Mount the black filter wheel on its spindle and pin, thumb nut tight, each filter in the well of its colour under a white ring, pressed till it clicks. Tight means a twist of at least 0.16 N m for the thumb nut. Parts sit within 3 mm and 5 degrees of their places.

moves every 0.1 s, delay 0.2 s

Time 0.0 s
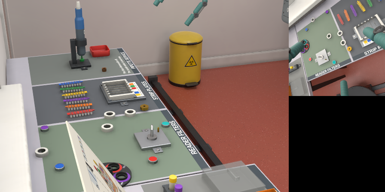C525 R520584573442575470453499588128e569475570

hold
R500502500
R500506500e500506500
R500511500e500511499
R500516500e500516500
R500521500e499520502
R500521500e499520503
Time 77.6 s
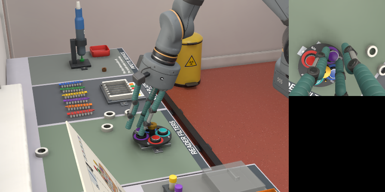C525 R498646510467594497406467488030e552526505

hold
R501502500
R503504501
R503504501
R502503500
R501503500
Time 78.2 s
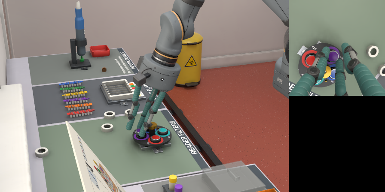C525 R498647510467594496406467488030e553527505

R500503500500500499510
R500501501500500500505
R500501500500500500500
hold
hold
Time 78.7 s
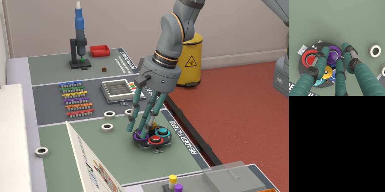C525 R498648511468595497406467488035e553528505

hold
R498493507499502499510
R497487514498506498500
R495490526496513494500e487489522
R493495535495519491500
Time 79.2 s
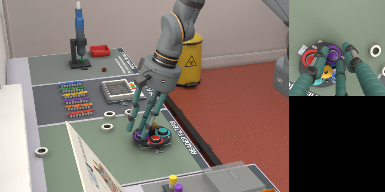C525 R498647511468595497406468489035e552527506

R491498543495525488500
R490500550495533486500
R491501553497537485500
R492501548499533487500
R493503539500525491500
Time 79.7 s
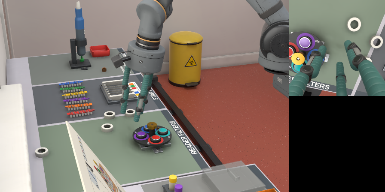C525 R494644531484599498406485530045e542526520

R495506530500518494500
R496509520501511496500
R497511511
R499510504501501500500
R500507502
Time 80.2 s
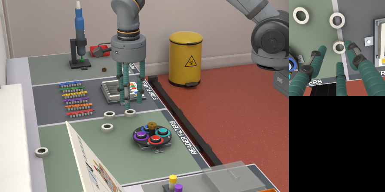C525 R491647550501600500426501567045e532535533

R500503500500500501500
hold
R500500500
hold
hold
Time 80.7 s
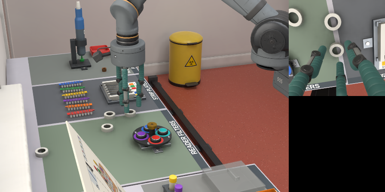C525 R491650552501600501426500568045e531537534

R501506500
R501511500499500500500
R501511499
R500507500
hold
hold
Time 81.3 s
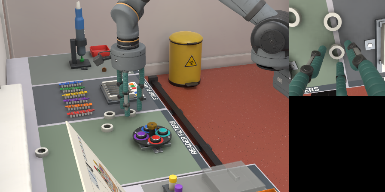C525 R491653552501600500426501568045e530539535

R500500500500500500484
hold
hold
hold
hold
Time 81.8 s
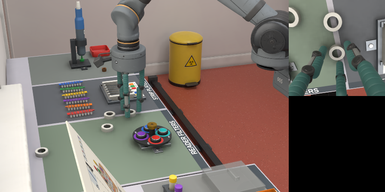C525 R491654551501600500426501568039e530539535

hold
hold
hold
R500490500
R500479500
R502465498
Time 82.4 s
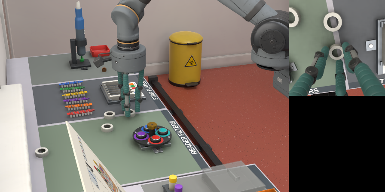C525 R491654552501600500426501568033e530539535

R505458493
R514463480500500500500
R523475467
R529488459
R531496456
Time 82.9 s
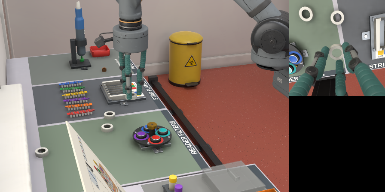C525 R494637548500600500426500568033e539529529

R531500456
R530502458
R526507464
R520513471
R513518481
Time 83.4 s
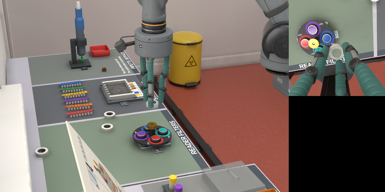C525 R510634525500600500426500568033e552520513

R507520490
R503517496
R500513499
R500508500
R500505500
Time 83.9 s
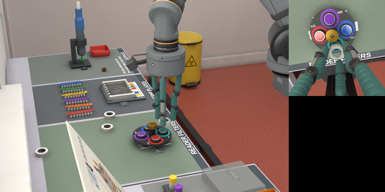C525 R516643515500600500426500568033e551522508

hold
hold
hold
R498502499
R497505498
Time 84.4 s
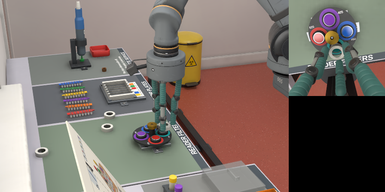C525 R516645515500600500426500568033e549523508

R497507498
R498506499
R500504500
R500502501500500500510
R500501500500500500505
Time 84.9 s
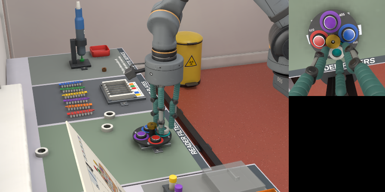C525 R515648515500600500426500568033e547525508

R500501500
hold
hold
hold
R500498500
R500495500500500500480
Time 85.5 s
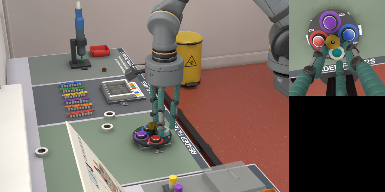C525 R515649515500600500426500568039e547525508

hold
hold
hold
hold
hold
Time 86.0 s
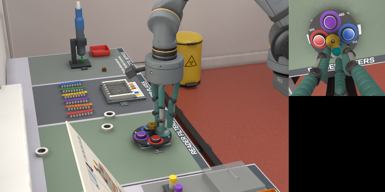C525 R515647515500600500426500568019e548525508

hold
R500502500
R500504500
R500506500
R500507500
R500509500
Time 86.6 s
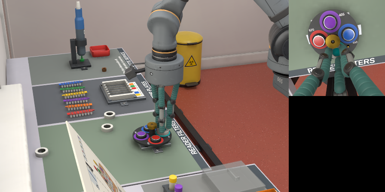C525 R515648515500600500426500568019e547525508

R500512500
R500514500
R500515500
hold
hold
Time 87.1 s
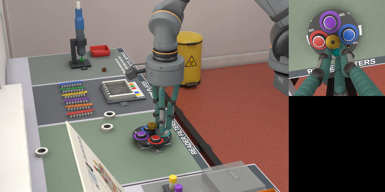C525 R515649515499600500426500568018e547525508

R500506500
R500497500
R500488500
R499478501500498500527
R491469504500493500500
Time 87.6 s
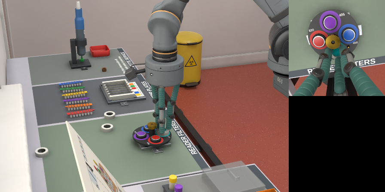C525 R515648515500600500426500568018e547525508

R479466507500486500500
R466476511500476499500
R456489515500468499500
R449497517500463500500
R449501517500461500500
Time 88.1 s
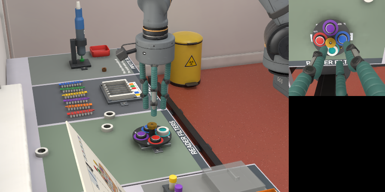C525 R507634518500600500414500551044e550521510

R451504516500462501500
R455510515499467501500
R466520512499475501500
R479527508499483501500
R490527503500492502500
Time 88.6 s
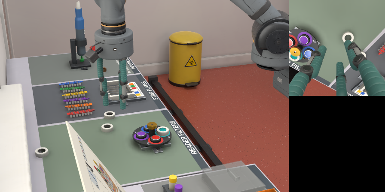C525 R481635527502600501401502485046e531533519

R496523501
R499517500500500501500
R500512500
R500509500
R500505500
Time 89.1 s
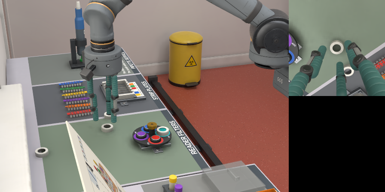C525 R475648529501600500405501469046e523541522

R500502500
hold
hold
R501505500
R501509501
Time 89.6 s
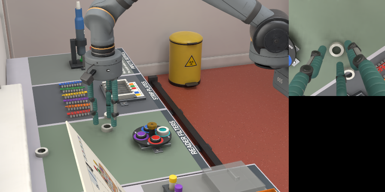C525 R475650529501600500405501470046e522542522

R500509501
R500507500
R500505500
R500503500
hold
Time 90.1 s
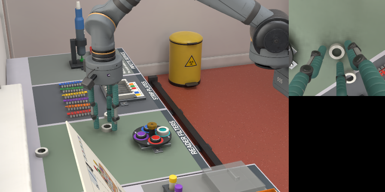C525 R475654529501600500405501470046e521544522

hold
R500501499500500500484
hold
hold
hold
hold
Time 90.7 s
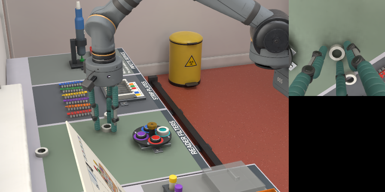C525 R475655529501600500405501470038e521545522

hold
hold
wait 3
R501492500
R504483498
R514479490
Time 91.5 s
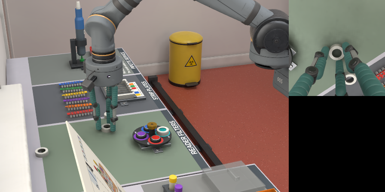C525 R475655529501600500405501470033e521545522

R524481481
R531487475
R533493474
R530497477
R525498481
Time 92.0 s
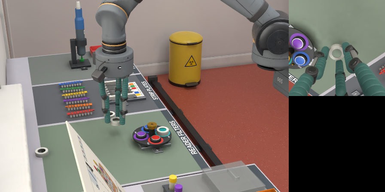C525 R484646522500600500405500470033e530534517

R519499486
R515500489
R511501492
R507502494
R504503497
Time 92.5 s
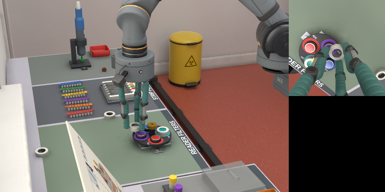C525 R497644512500600500405500470033e538528509

R501503498
R500502499
hold
hold
R502502501
